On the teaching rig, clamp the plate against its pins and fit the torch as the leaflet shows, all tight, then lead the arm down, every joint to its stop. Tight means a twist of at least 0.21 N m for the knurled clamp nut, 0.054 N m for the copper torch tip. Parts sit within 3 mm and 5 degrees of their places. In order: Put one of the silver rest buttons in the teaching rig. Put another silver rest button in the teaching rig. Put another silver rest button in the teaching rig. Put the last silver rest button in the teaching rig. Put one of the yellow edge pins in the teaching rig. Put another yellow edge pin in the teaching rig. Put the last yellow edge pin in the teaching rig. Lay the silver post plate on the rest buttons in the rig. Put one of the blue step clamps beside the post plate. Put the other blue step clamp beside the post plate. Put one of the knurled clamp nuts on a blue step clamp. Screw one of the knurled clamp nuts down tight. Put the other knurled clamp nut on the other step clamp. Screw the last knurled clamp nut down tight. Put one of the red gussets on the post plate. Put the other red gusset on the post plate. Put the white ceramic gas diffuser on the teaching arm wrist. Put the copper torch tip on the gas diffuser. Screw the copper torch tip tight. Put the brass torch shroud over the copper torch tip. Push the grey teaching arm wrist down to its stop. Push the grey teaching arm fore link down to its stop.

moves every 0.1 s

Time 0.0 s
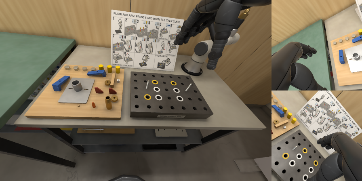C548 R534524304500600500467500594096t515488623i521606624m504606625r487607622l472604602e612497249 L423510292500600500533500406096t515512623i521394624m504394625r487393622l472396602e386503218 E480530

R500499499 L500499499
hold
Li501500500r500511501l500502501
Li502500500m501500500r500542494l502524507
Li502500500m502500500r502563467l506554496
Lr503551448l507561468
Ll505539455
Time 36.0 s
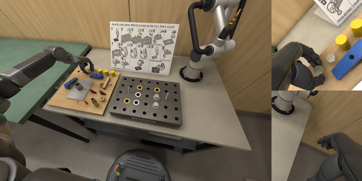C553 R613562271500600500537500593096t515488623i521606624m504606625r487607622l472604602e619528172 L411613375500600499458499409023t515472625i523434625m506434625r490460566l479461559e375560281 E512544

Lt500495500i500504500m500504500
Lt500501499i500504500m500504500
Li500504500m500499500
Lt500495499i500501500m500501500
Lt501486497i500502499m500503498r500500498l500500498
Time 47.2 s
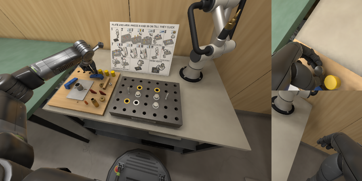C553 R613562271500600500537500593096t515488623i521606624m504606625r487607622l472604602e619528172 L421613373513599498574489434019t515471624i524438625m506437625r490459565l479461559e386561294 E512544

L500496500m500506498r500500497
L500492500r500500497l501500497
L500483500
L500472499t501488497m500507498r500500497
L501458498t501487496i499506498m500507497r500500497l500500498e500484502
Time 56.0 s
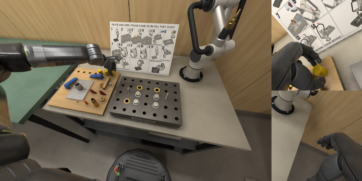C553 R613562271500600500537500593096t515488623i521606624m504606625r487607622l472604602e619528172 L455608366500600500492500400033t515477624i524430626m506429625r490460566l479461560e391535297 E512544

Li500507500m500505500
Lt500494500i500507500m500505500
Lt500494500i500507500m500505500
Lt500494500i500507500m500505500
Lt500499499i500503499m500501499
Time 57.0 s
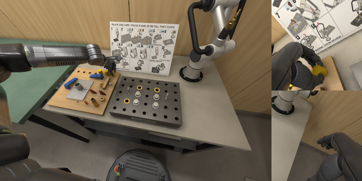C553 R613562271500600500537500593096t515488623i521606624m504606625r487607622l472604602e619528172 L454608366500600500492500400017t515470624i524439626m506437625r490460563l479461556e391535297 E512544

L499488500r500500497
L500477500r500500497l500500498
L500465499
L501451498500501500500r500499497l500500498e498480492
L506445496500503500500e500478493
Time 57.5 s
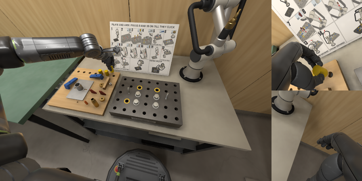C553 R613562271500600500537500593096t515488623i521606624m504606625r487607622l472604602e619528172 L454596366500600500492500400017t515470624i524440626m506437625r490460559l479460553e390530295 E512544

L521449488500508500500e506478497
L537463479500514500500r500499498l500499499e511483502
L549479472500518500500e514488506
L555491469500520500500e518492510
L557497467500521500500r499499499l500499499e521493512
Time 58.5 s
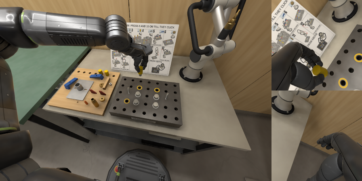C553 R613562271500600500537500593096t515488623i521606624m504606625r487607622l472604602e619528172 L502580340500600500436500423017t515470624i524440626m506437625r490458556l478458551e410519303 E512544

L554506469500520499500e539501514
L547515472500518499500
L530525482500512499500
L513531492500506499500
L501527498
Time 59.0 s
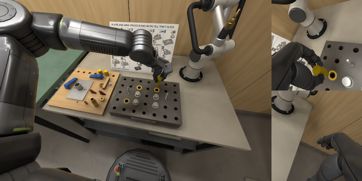C553 R613562271500600500537500593096t515488623i521606624m504606625r487607622l472604602e619528172 L522589329500600500418500442017t515470624i524440626m506437625r490458556l478458551e424523309 E512544

L498517499
L498507499
L499502499
hold
hold
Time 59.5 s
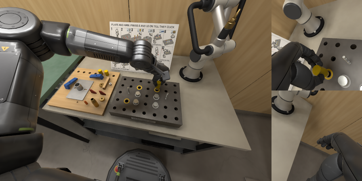C553 R613562271500600500537500593096t515488623i521606624m504606625r487607622l472604602e619528172 L522594328500600500418500442017t515470624i524440626m506437625r490458556l478458551e425526310 E512544

hold
L499502500
L499505500500500499500
L499506500
L499503500e502499500
L499503500
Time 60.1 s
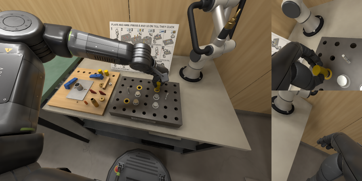C553 R613562271500600500537500593096t515488623i521606624m504606625r487607622l472604602e619528172 L522597328501600500418501442017t515470624i524440626m506437625r490458556l478458551e425527311 E512544

L499504499
L498507499
L499508499
L499507500
L499505500
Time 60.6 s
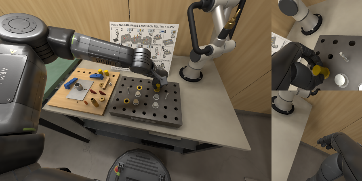C553 R613562271500600500537500593096t515488623i521606624m504606625r487607622l472604602e619528172 L522600328501600500418501442017t515470624i524440626m506437625r490458556l478458551e426529311 E512544

hold
hold
Lt501488497i498508497m500505498r500499500
L499498500t500496499i499503499m500502499
L499497500t500501500i500499500m500499500r500501500
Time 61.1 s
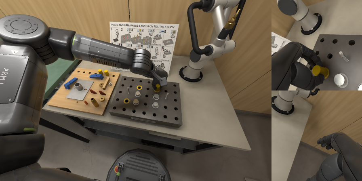C553 R613562271500600500537500593096t515488623i521606624m504606625r487607622l472604602e619528172 L522601329501600500418501442017t515471624i524439626m506437625r490457556l478458551e426530312 E512544

L499495500t500501500i500499500m500499500r500501500
L499491499t500501500i500498500m500498500
L498485499t500502500i500498500m500498500
L493477502500499500500t500505500i500493500m500494500r500500501l500501501
L485472507500497500500t500506500i500490499m500494500r500502503
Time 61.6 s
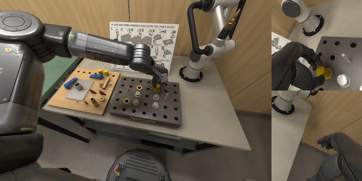C553 R613562271500600500537500593096t515488623i521606624m504606625r487607622l472604602e619528172 L522597329501600500418501442023t515473624i524436626m506434625r490458556l478458551e424527310 E512544

L468478515500494500500t500504500i500493499r500501506l500501504e473488490
L452487523500491500500e462494486
L441494529500489500500m501499500r500500503l501501506e456501484
L439497530500489500500r500500502e457506483
L439499530500489501500r500500502l501501504e459505481
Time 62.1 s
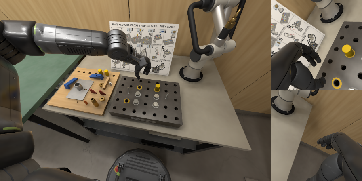C554 R613562271500600500537500593096t515488623i521606624m504606625r487607622l472604602e619528172 L498589341501600500428501430035t514478624i524428625m506429625r490460562l478460557e405525303 E512544

L440499530500488501500r500500502
L439499531500488501500r500500502
L439499530500488501500r500500502
L438500531500488501500e473508481
L439500530500489501500e478507483
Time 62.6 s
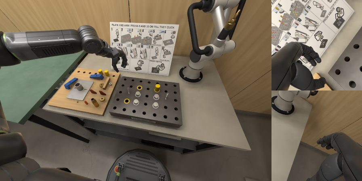C553 R613562271500600500537500593096t515488623i521606624m504606625r487607622l472604602e619529172 L468590356500600500444500417035t514478624i524428625m507428625r490460566l479461559e389530294 E512544

L440501530500489500500e481506484
L442505529500489500500
L457515522500492501500
L473525513500495501500
L489525505
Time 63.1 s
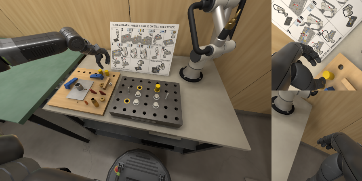C553 R613562271500600500537500593096t515488623i521606624m504606625r487607622l472604602e619528172 L444595369500600499458499409035t514478624i524428625m507428625r490460566l479461559e382535289 E512544

L496518501
L500509500
L500503499
hold
hold
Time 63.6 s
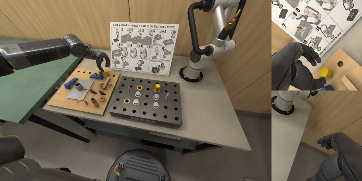C553 R613562271500600500537500593096t515488623i521606624m504606625r487607622l472604602e619528172 L443601369500600500458500409035t514478624i524428625m507428625r490460566l479461559e382537289 E512544

hold
hold
hold
L501499500
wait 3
L499503499
L499508498
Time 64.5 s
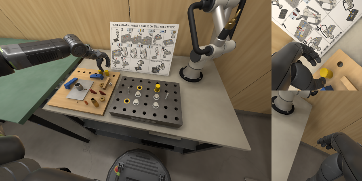C553 R613562271500600500537500593096t515488623i521606624m504606625r487607622l472604602e619528172 L443601369500600500458500409035t514478624i524428625m507428625r490460566l479461559e382537289 E512544

L499514498
L500517499
L500515500
L500509500
hold
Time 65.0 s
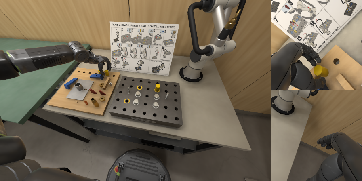C553 R613562271500600500537500593096t515488623i521606624m504606625r487607622l472604602e619528172 L443608369500600500458500409035t514478624i524428625m507428625r490460566l479461559e382539290 E512544

hold
hold
Lt501497500i500502500m500503500
Lt501495500i500504500m500505500
hold
Lt500496500i500504500m500505500
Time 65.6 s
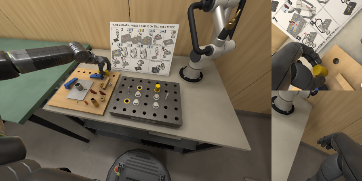C553 R613562271500600500537500593096t515488623i521606624m504606625r487607622l472604602e619528172 L443608369500600500458500409027t515474624i524432625m507433625r490460566l479461559e382539290 E512544

Lt500496500i500504500m500505500
Lt500496500i500504500m500505500
Lt500496500i500504500m499500500
Lt500501500i500504500
Li500504500
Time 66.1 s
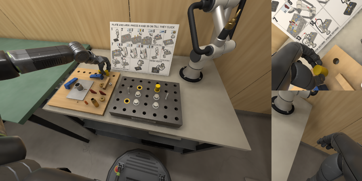C553 R613562271500600500537500593096t515488623i521606624m504606625r487607622l472604602e619528172 L443608369500600500458500409020t515471625i524437625m506435626r490460566l479461559e382539290 E512544

Lt500493498i499502499m500504498
Lt501487497i499504498m500507498r500500497l500500497
Lt501491498i499502499m500505499l501500497
Lt501491498i499504499r500500497
L499495500t501489497i499505499m500505498r500500497l501499497
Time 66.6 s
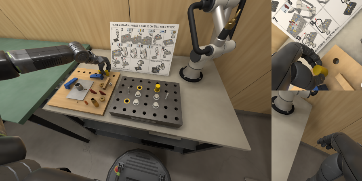C553 R613562271500600500537500593096t515488623i521606624m504606625r487607622l472604602e619528172 L443608369500600500458500409018t515470624i524437625m506437625r490460563l479461557e382539290 E512544

L499489500m500506498e500494499
L500477500t500488497m500507498r500500497e499490497
L501466499i499506498r500499497l500500498e498486495
L502452498t500486496i499507498m500508497l500500498
L506445495500501500500t501484495i499508497r500499497l500500498
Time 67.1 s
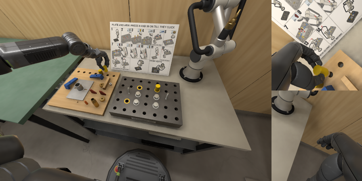C553 R613562271500600500537500593096t515488623i521606624m504606625r487607622l472604602e619528172 L444596368500600500458500409017t515470624i523437625m506437626r490459559l479460553e382535288 E512544

L521449487500505500500t501483495m500509496l500499498
L536462477500510500500r500499498
L549479469500514500500i499507498e509487505
L553491465500515500500r499499499l500499499e513489509
L555498464499515500500e517489512
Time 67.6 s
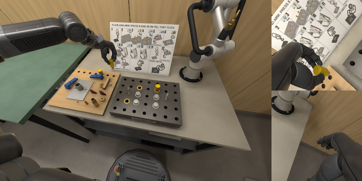C553 R613562271500600500537500593096t515488623i521606624m504606625r487607622l472604602e619529172 L462580357500600500443500418017t515470624i524438625m506437625r490458556l478459551e385528290 E512544

L555499465500515500500e519491514
L555499464500515499500e523489515
L555500464500516499500
L553507465499515499500
L546516469499513500500
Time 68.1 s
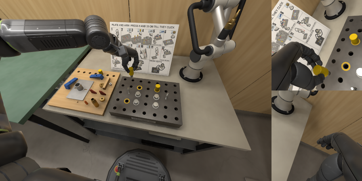C553 R613562271500600500537500593096t515488623i521606624m504606625r487607622l472604602e619528172 L490581339500600500423500436017t515470624i524438625m506437625r490458556l478458551e397524298 E512544

L530526480500508500500e521505515
L513531491500504499500e511510510
L501526498e503510505
L498518499
L499507500
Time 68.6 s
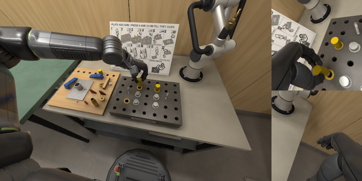C554 R613562271500600500537500593096t515488623i521606624m504606625r487607622l472604602e619528172 L498593334500600500419500442017t515470624i524438625m506437625r490458556l478458551e403527303 E512544

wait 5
L498499499
hold
L498499500
hold
hold
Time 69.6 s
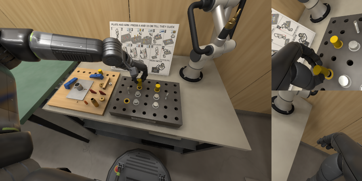C554 R613562271500600500537500593096t515488623i521606624m504606625r487607622l472604602e619528172 L498594334500600500419500442017t515470624i524438625m506437625r490458556l478458551e403527303 E512544

hold
L499501499502500501500
L499503498503500501500
L500503498503500501500
L499503499
L499503500
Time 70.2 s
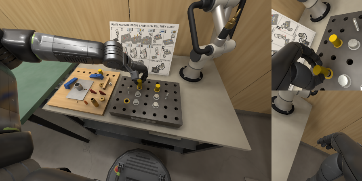C554 R613562271500600500537500593096t515488623i521606624m504606625r487607622l472604602e619528172 L498596334499600503419501442017t515470624i524438625m506437625r490458556l478458551e403528303 E512544

L499505500i499506498m500510495r500499500
L499506500
L499508499
L499507499
L499506499
